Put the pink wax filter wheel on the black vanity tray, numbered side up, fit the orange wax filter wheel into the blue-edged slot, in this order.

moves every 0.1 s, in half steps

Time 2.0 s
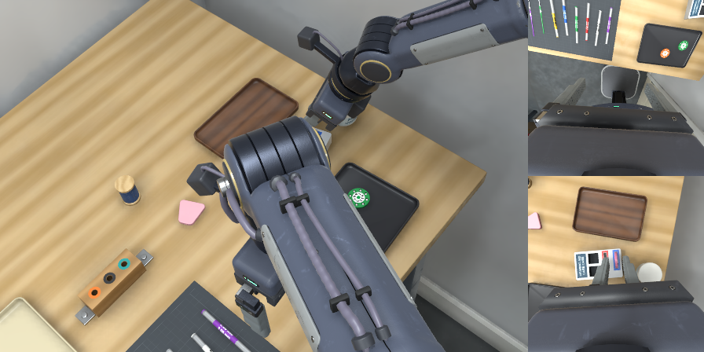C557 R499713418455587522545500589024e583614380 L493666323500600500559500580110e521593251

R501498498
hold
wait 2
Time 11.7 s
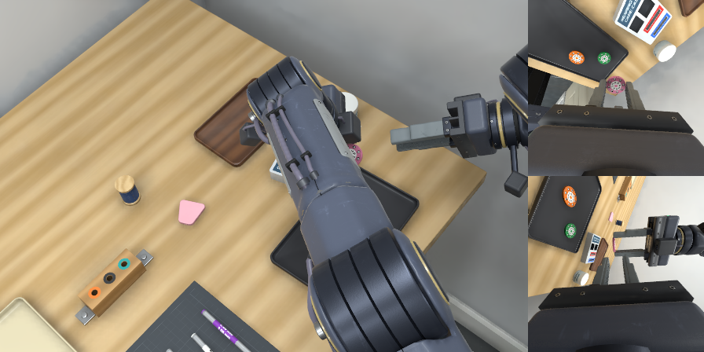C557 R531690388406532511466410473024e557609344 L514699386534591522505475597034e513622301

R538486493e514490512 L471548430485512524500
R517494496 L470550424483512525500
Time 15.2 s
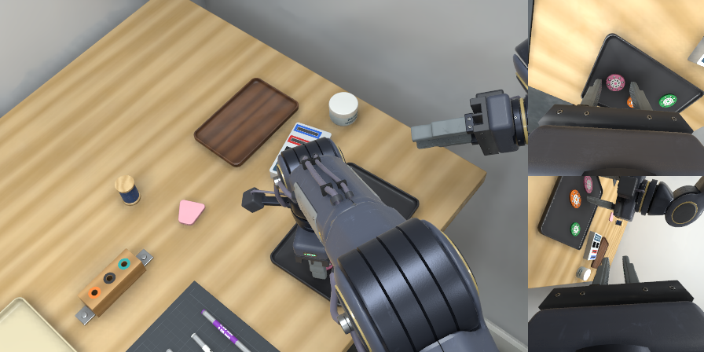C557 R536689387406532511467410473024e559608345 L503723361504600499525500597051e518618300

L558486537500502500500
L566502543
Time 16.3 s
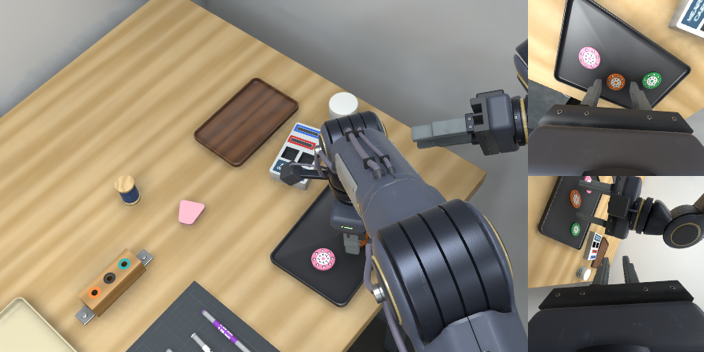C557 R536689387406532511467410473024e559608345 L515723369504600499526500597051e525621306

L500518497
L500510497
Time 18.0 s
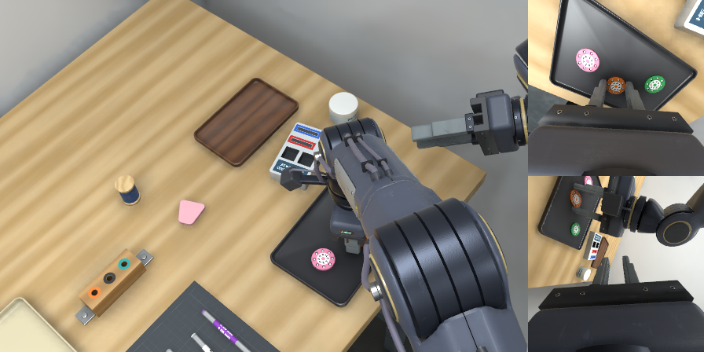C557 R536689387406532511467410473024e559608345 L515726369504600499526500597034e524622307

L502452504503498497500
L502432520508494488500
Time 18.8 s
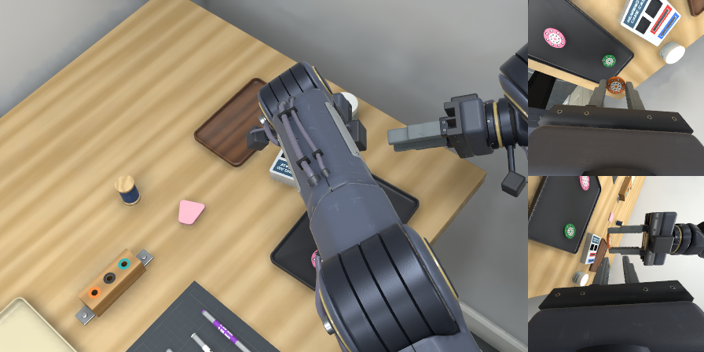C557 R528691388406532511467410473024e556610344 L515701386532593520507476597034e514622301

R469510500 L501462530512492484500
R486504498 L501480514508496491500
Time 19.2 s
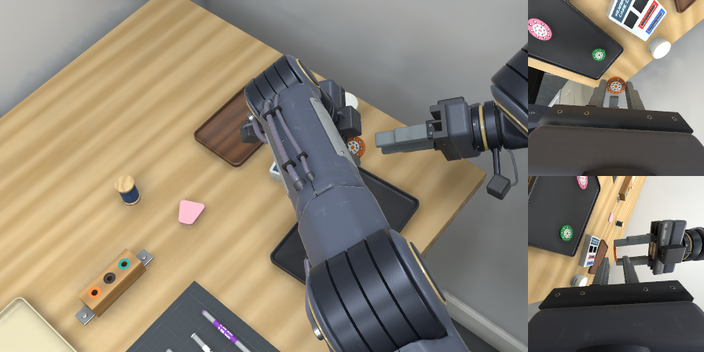C557 R524693389406532511467410473024e555611343 L515696390538588527502471596034e512623301

hold
R498498499500500500496
R487504500
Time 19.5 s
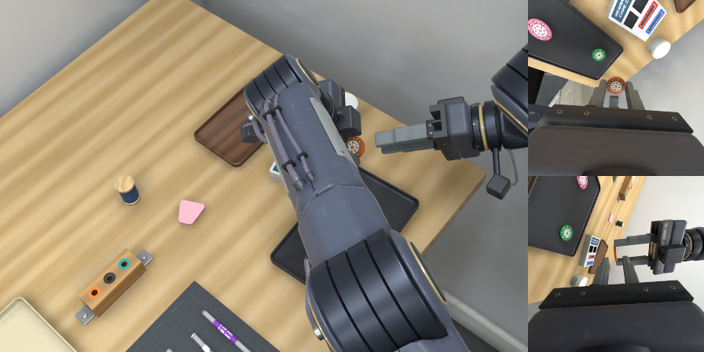C557 R524693389406532511467410473024e555611343 L515696390538589527502471596034e512623301

R473510501e482514490
R467512501e481516489
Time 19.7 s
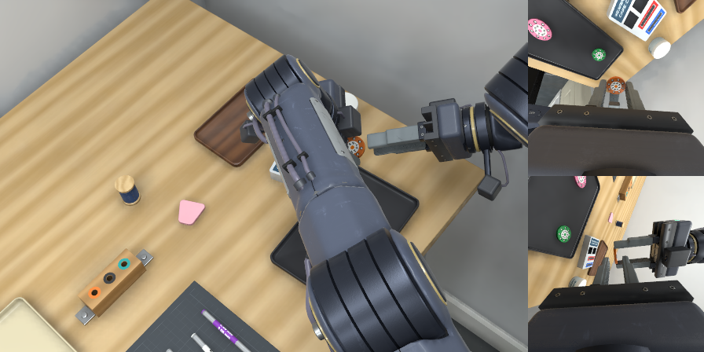C557 R520694389406532511467410473020e554612342 L515697390538589527502471596034e512624301

R472508502e484512491
R484502500
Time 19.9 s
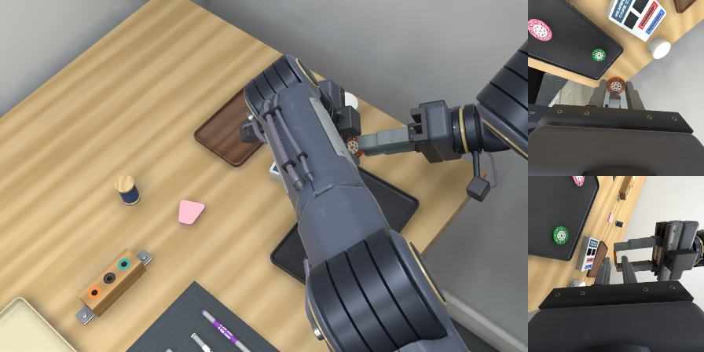C557 R518695390406532511467410473020e552614341 L515696390538589527502471596034e512624301

hold
hold
R501498498500500500480
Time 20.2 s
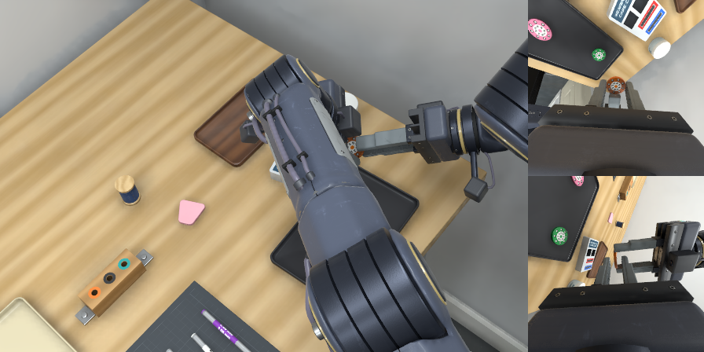C557 R517695389406532511467410473020e551614341 L515696390538589527502471596034e512623301

hold
hold
hold
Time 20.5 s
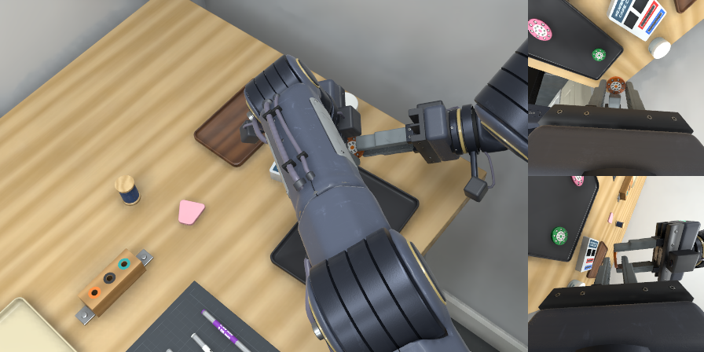C557 R517695390406532511467410473014e552614341 L515697390538589527502471596034e512623301

hold
hold
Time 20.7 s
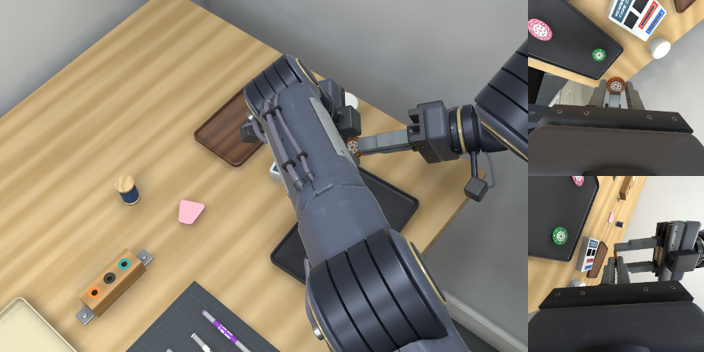C557 R517695390406532511466410473004e552614341 L515696390538589527502471596034e512623301

hold
hold
L501500498500500500518
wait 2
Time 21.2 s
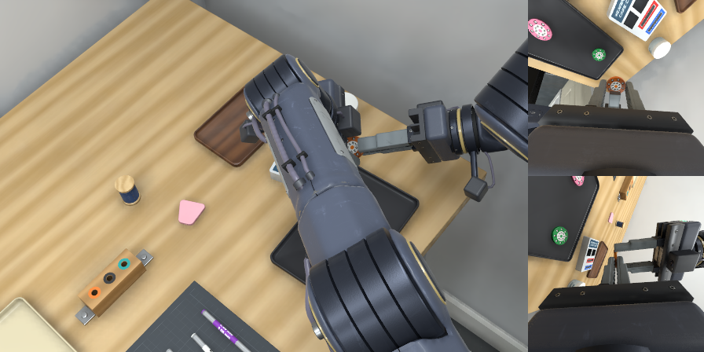C557 R517695390406532511466410473004e552614341 L515696390538589526502471596034e512624301

hold
hold
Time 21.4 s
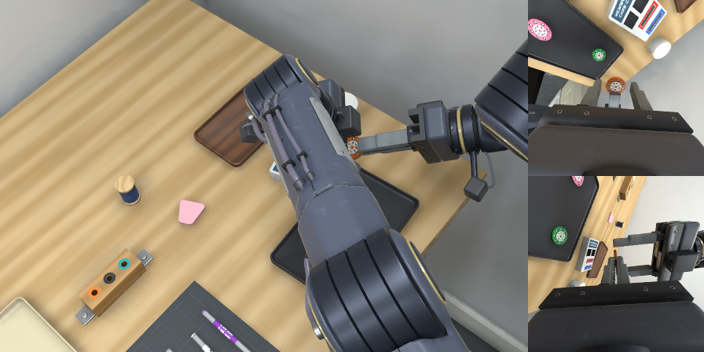C557 R517695390406532511467410473004e552614341 L515697390538589526502471596052e512624301

hold
L497488495
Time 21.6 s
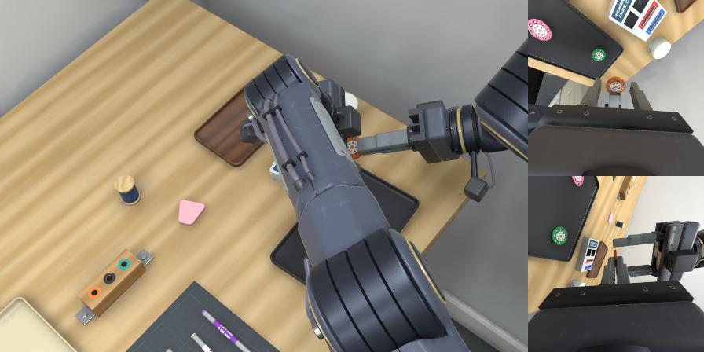C557 R517695390406532511467410473004e552614341 L515697390538589526502471596052e512624301

L489468488
R500500500498504499500 L477442480
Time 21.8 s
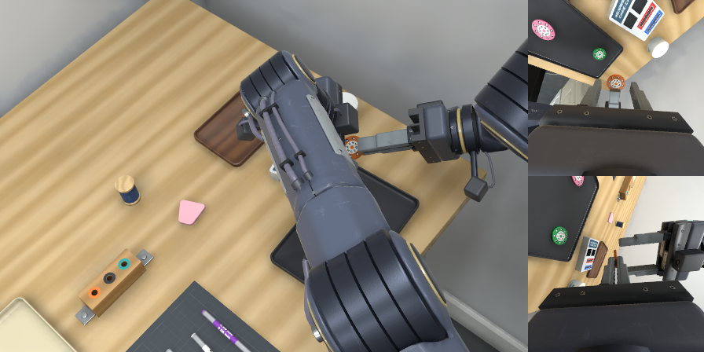C557 R517695390406532511466410473004e552614341 L513693389538589526502471596052e512623300

R497500503493508499500 L465418473
R495502509484514500500 L459406470
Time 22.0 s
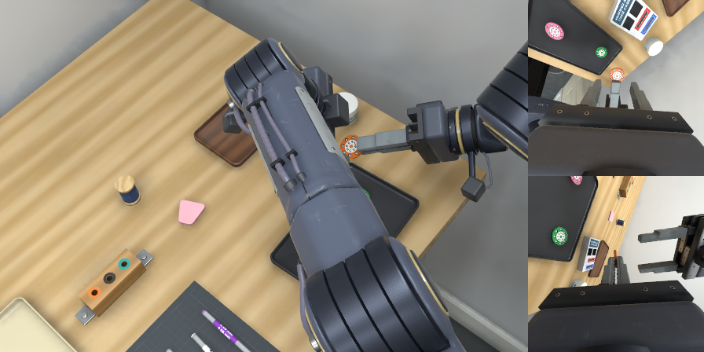C557 R517695390406532513465409476004e552613340 L511686387538589527502471596052e511620298

R491504513476520500500 L458400469
R490504518472526499500 L467416471
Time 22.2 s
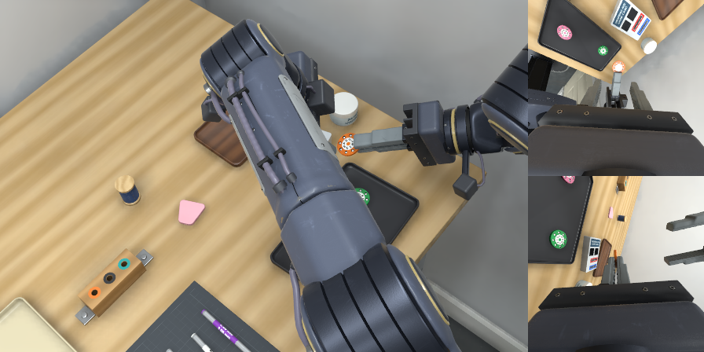C557 R516696392408534517464407489004e553612340 L505674383538589527501471596052e511618295

R489504519472528499500 L476436479
R489506519472528499500 L486460485
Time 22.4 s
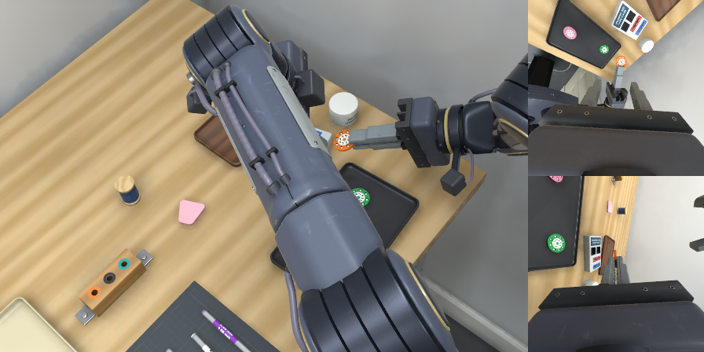C557 R515696394409536522463407500004e554611339 L503669382538589527502471596052e510616293

R490506518472526499500 L495484493
R492504519470526498500
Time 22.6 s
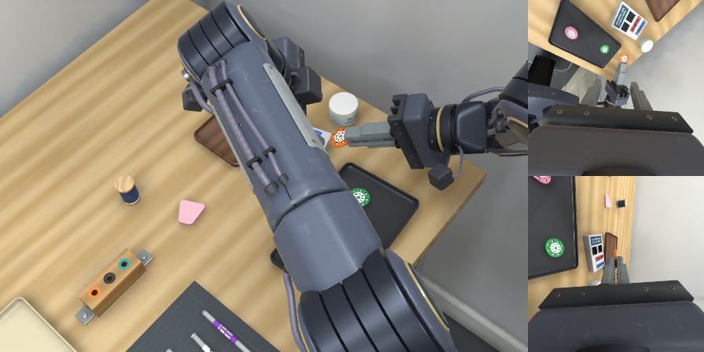C557 R513697396412539527464408516004e556609339 L502667381538589527502471596052e510616293

R492506519470526498500
R490506518472528499500
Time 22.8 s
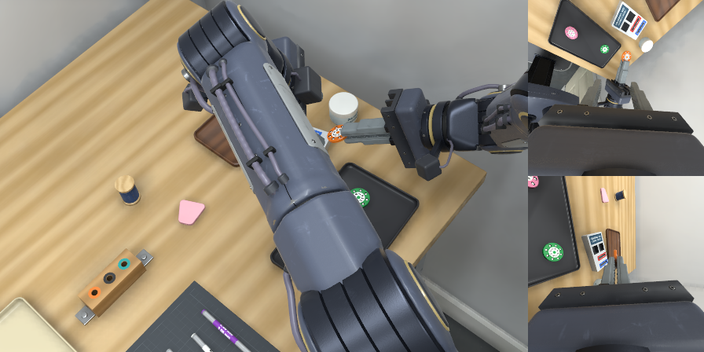C557 R512698399415543531466411530004e558608338 L502667381538589526502471596052e510616293

R491506516472528499500e508492491
R491506516472526499500
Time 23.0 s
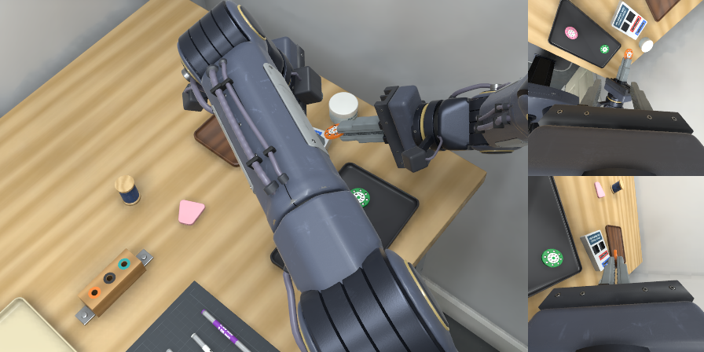C557 R511699401419546535469415542004e559606337 L502667381538589526502471596052e510616293

R490506518470526498500
R490506518470526498500
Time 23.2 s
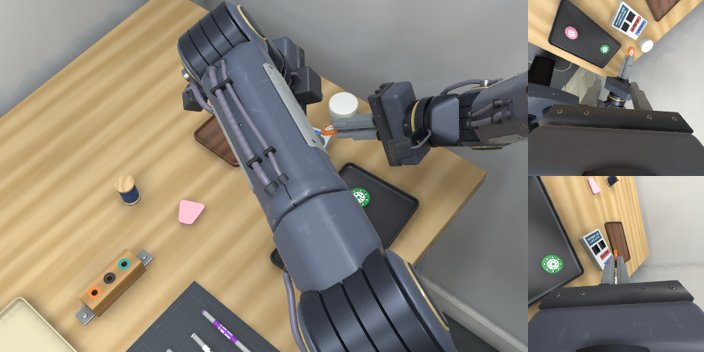C557 R510700403422551537473420554004e560605338 L502667381538589526502471596052e510616293

R493506518472526499500
R491506516472526499500
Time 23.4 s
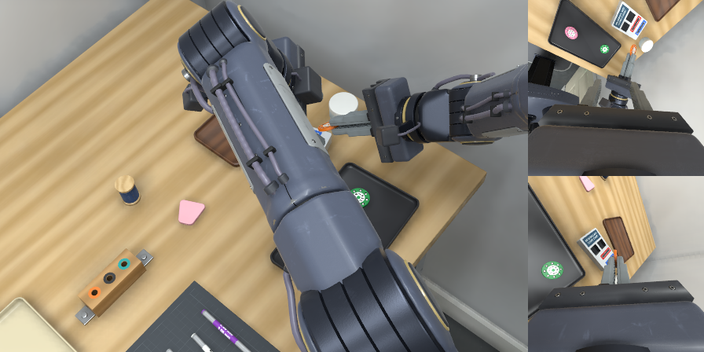C557 R509701405426555539479426564004e562604339 L502667381538589526502471596052e510616293

R491506516472528499500
R491506516472528499500
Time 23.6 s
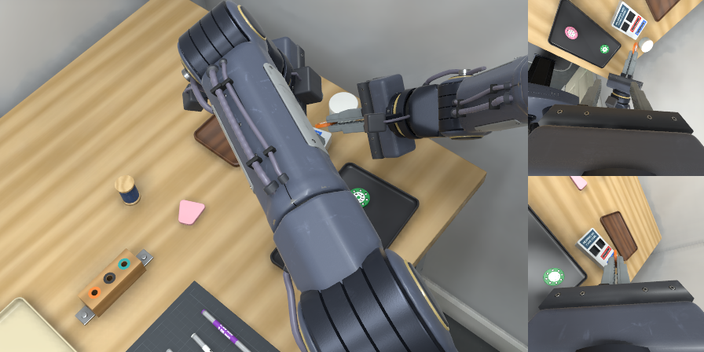C557 R508702407430559540486433573004e564603340 L502667381538589526502471596052e510616293

R493506515472526499500
R491506513470526498500
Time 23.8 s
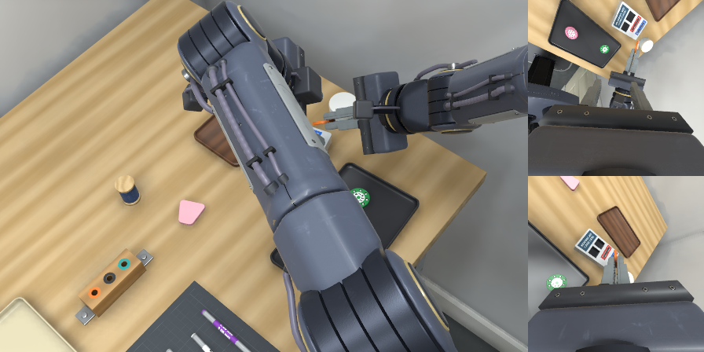C557 R507702408433562540491440579004e567602343 L502667381538589526502471596052e510616293

R491508513470526498500
R491508513470526498500
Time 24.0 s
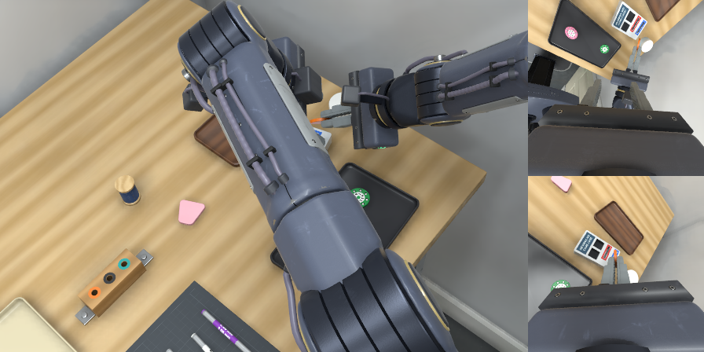C557 R506704410438568539501451587004e571601348 L502667381538589527502471596052e510616293

R491506513472526499500
R491506513472526499500
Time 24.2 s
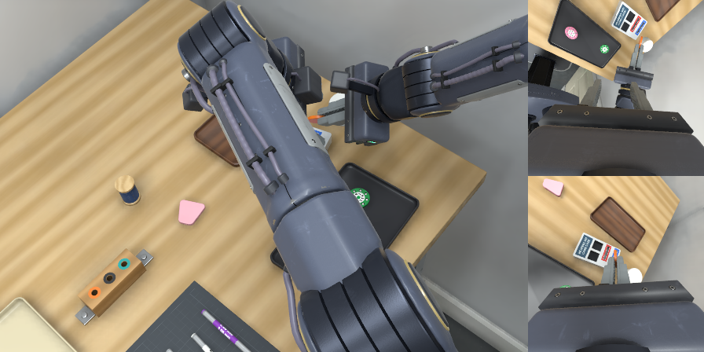C557 R504705411442573537509460591004e575601355 L502667381538589527502471596052e510616293

R491506513472526499500
R493504515472526499500
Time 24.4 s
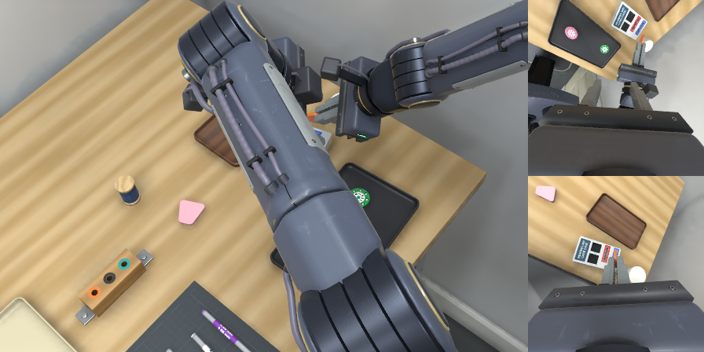C557 R504705414446576535518470594004e581603364 L502667381538589527502471596052e510616293

R491502513470526501500
R489504509470526501500
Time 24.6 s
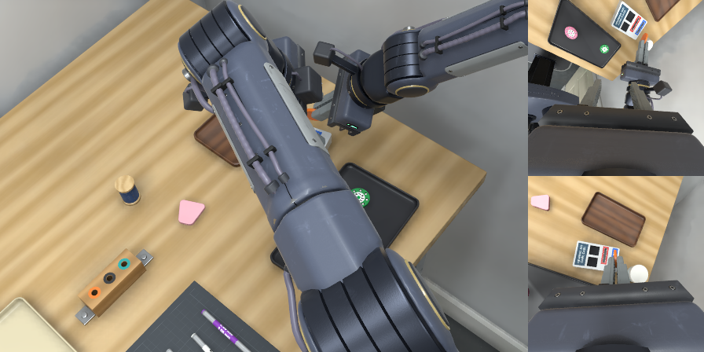C557 R503706415449579533525477594004e586606372 L502667381538589526502471596052e510616293

R488506508469526500500
R488512508472524499500
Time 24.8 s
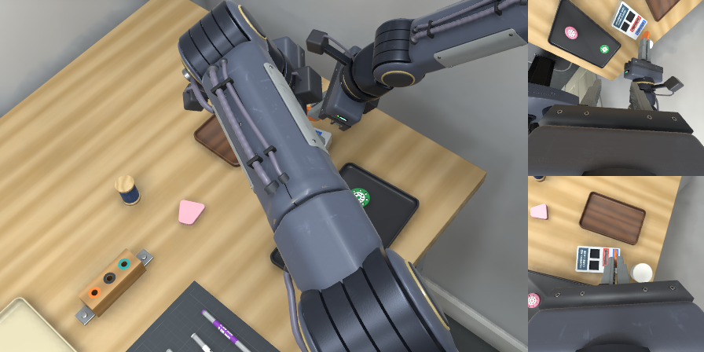C557 R502706416452583529534487593004e588609377 L502667381538589526502471596052e510616293

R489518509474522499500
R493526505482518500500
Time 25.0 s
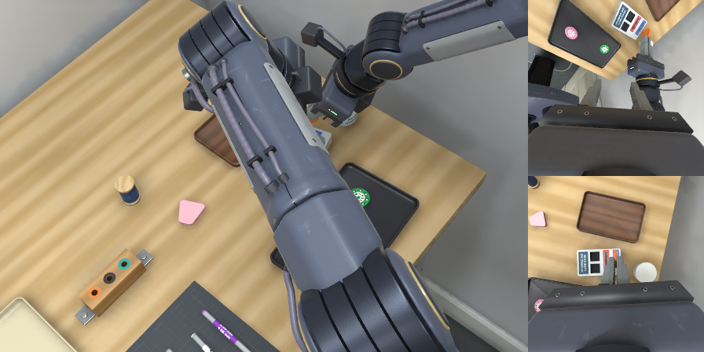C557 R500709418455586524543498590004e587612380 L502667381538589526502471596052e510616293

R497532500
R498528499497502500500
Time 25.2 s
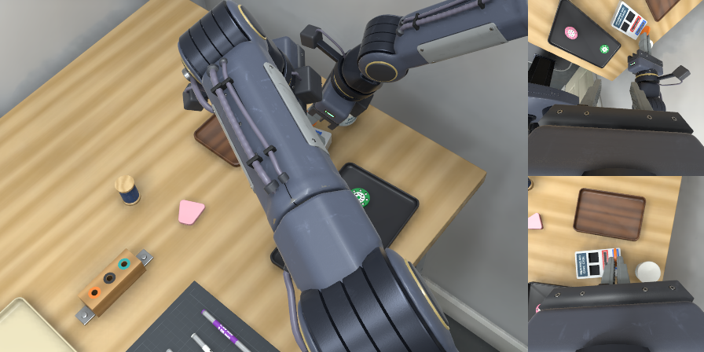C557 R500713418455586523545500589004e586614381 L502667381538589526502471596052e510616293

hold
hold
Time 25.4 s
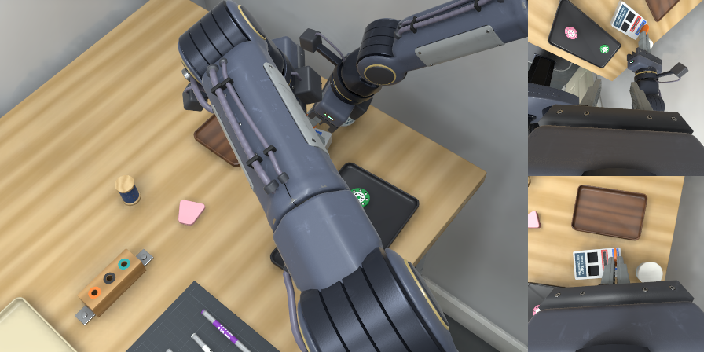C557 R500714418455587522545500589004e585615382 L502667381538589526502471596052e510616293

hold
R501498496
hold
R500502497
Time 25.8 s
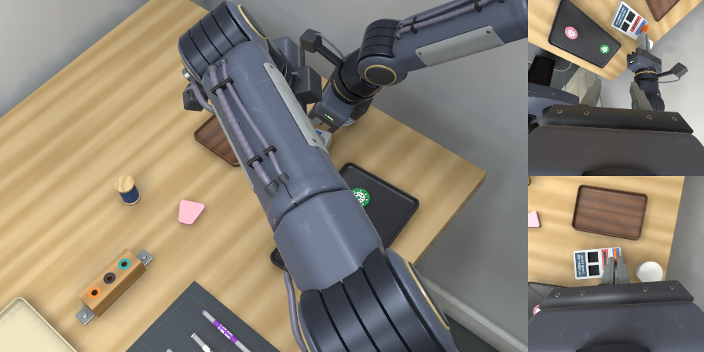C557 R500714418455587522545500589004e585615382 L502667381538589526502471596052e510616293

R501506498
R503510497
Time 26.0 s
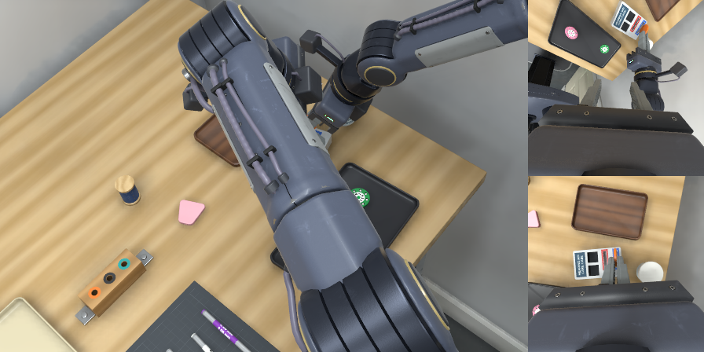C557 R500715418455587522545500589004e585616382 L502667381538589526502471596052e510616293

R503510497
R500508497
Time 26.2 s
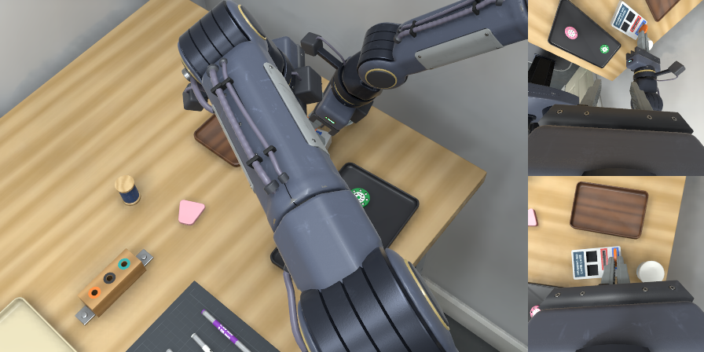C557 R500716418455587522545500589004e584616382 L502667381538589526502471596052e510616293

R500508497
R500508497
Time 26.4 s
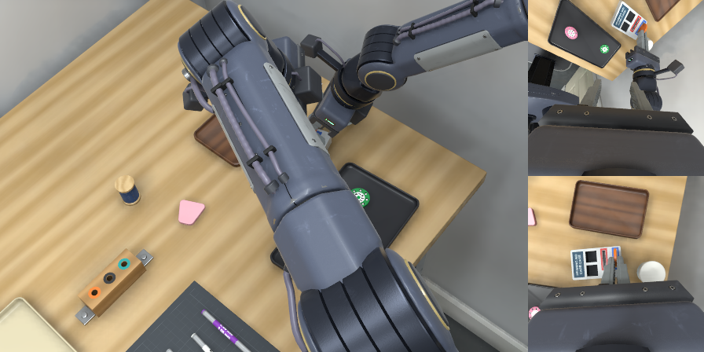C557 R500717418455587522545500589004e584616383 L502667381538589526502471596052e510616293

R500508497
R500508497
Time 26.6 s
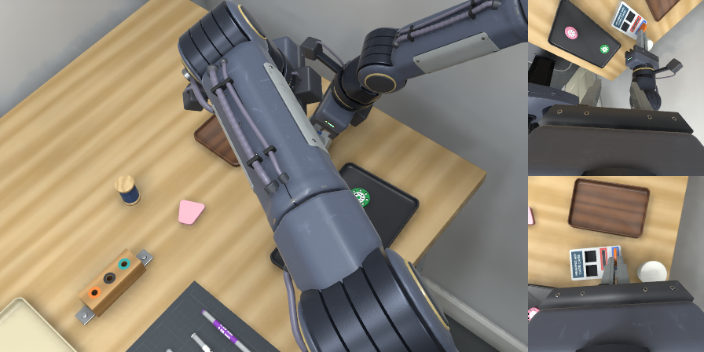C557 R500718418455587522545500589004e583617383 L502667381538589526502471596052e510616293

R501508498
R503510497
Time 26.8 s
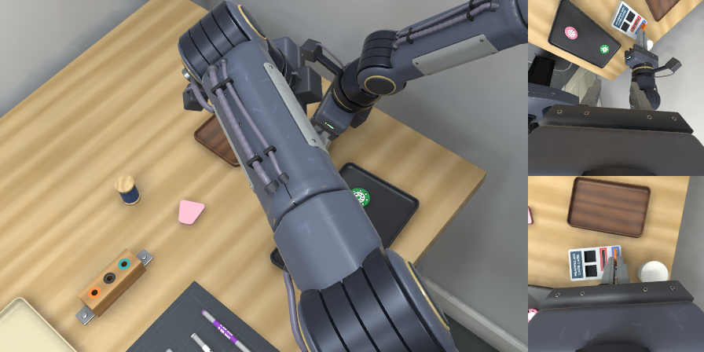C557 R500719418455587522545500589004e583617383 L502667381538589526502471596052e510616293

R503510497
R500508497
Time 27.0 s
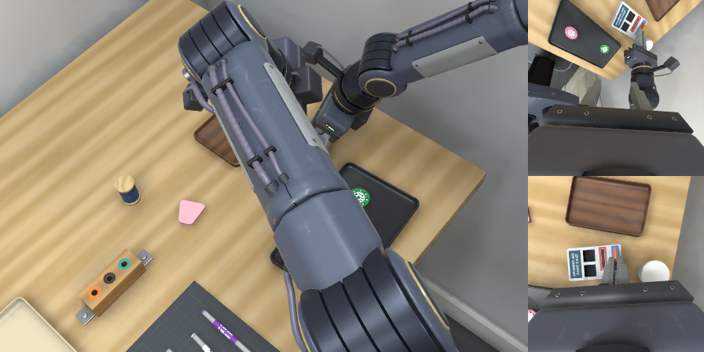C557 R500720418455587522545500589004e582618383 L502667381538589526502471596052e510616293

R500506497
hold
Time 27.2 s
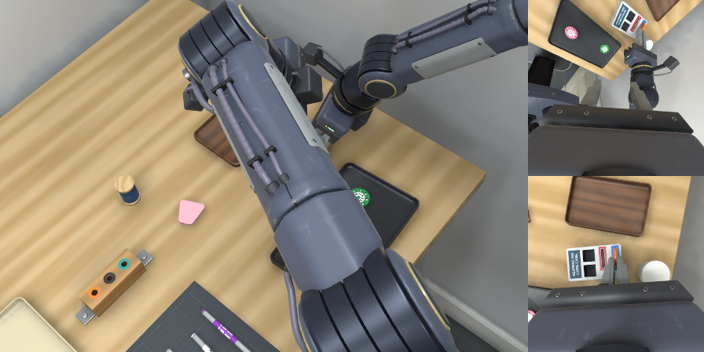C557 R500720418455586523545500589004e582618383 L502667381538589526502471596052e510616293

R500498497500500500500
hold
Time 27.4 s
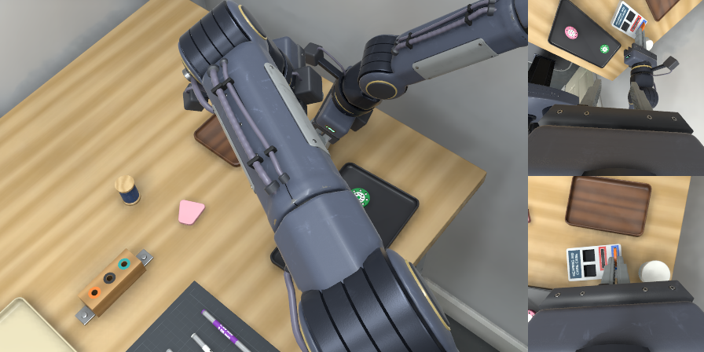C557 R500720418455586523545500589004e582618383 L502667381538589526502471596052e510616293

hold
R501498498
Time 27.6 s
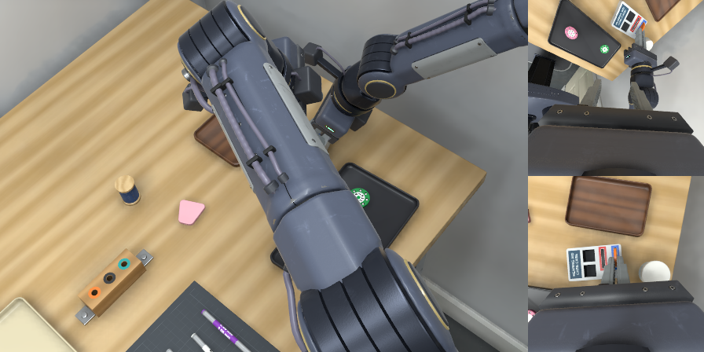C557 R500720418455586523545500589004e582618383 L502667381538589526502471596052e510616293

hold
hold
R501498498500500500520
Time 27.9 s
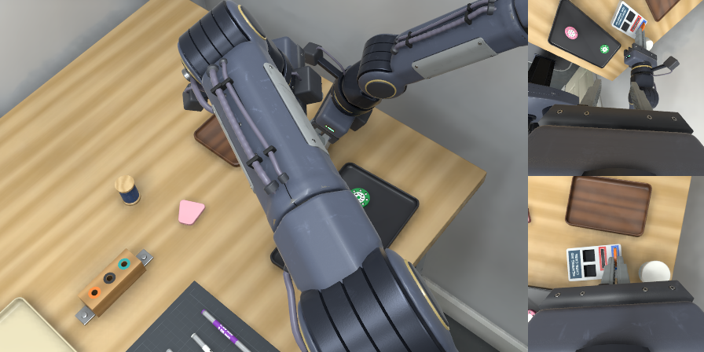C557 R500720418455586522545500589004e582618383 L502667381538589526502471596052e510616293

hold
hold
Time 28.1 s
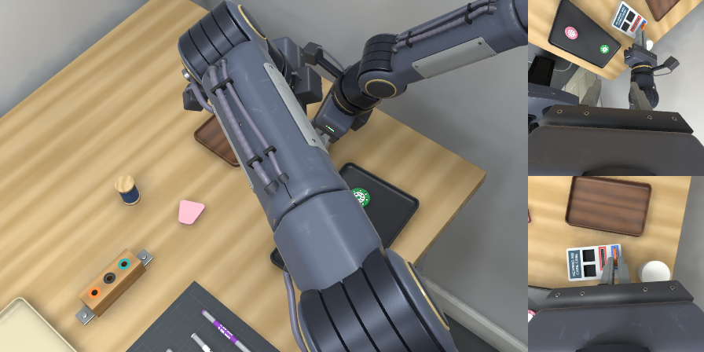C557 R500720418455586522545500589013e582618383 L502667381538589526502471596052e510616293

R500498497
hold
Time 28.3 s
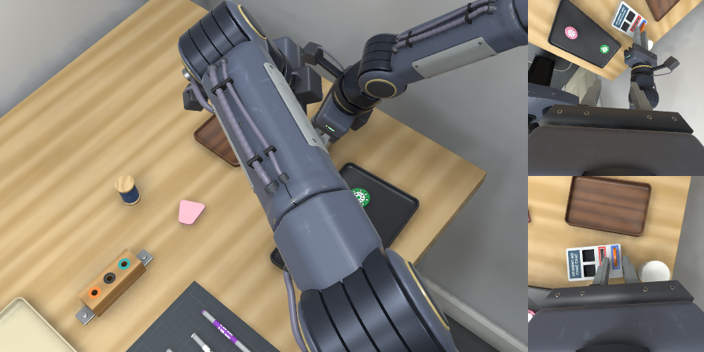C557 R500720418455586522545500589024e582618383 L502667381538589526502471596052e510616293

R500488497
R501472498
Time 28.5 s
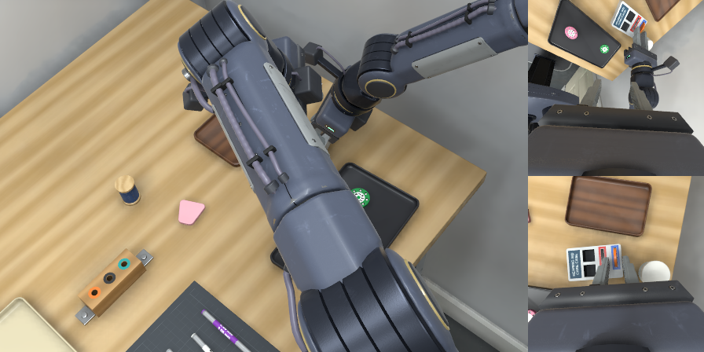C557 R500720418455586522545500589024e582618383 L502667381538589526502471596052e510616293

R508452494
R522438487
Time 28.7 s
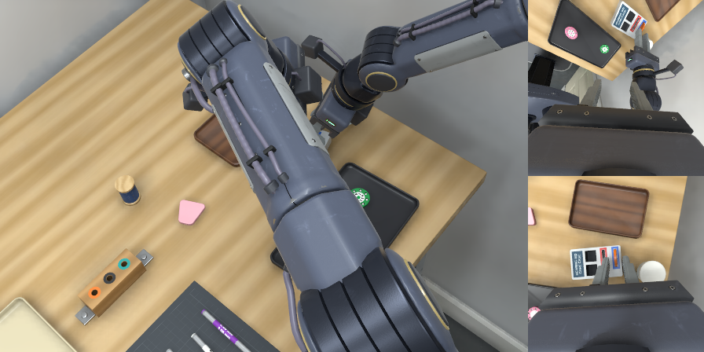C557 R501716418455586522545500589024e585615382 L502667381538589526502471596052e510616293

R533430480
R542430476
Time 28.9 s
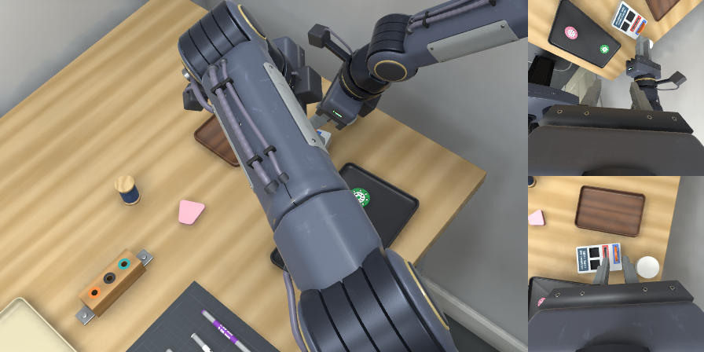C557 R504708416455586522545500589024e589611380 L502667381538589526502471596052e510616293

R541442477
R530460484
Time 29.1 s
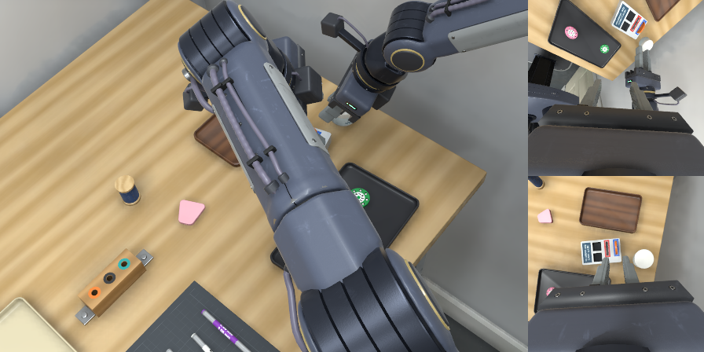C557 R508702414455586523545500589024e595607377 L502667381538589526502471596052e510616293

R516478490
R507490495
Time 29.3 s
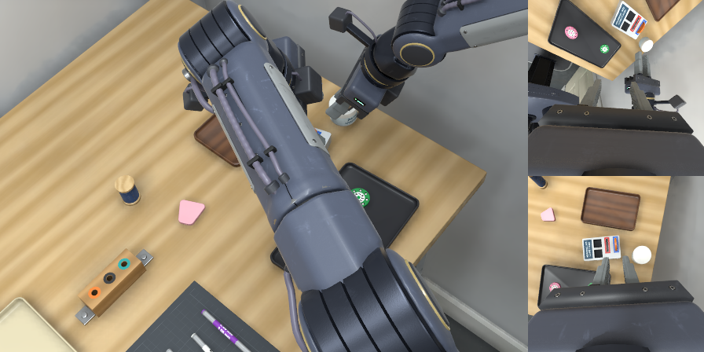C557 R510699413455586522545500589024e597605375 L502667381538589526502471596052e510616293

hold
hold
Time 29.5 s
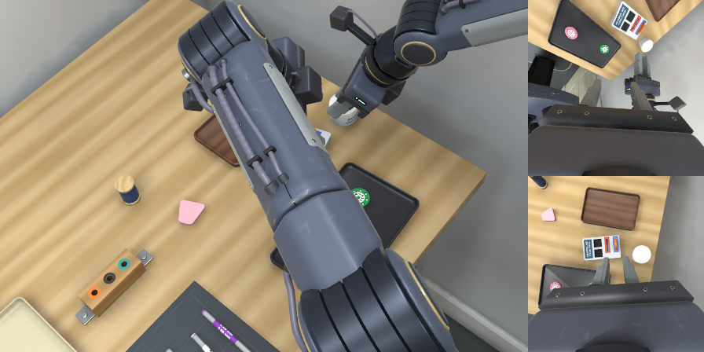C557 R510699413455586522545500589024e598605375 L502667381538589526502471596052e510616293

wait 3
R500498494
hold
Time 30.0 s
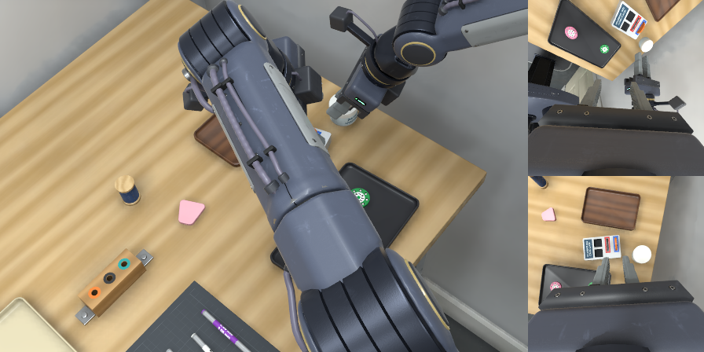C557 R510699412455586522545500589024e598605375 L502667381538589526502471596052e510616293

hold
hold
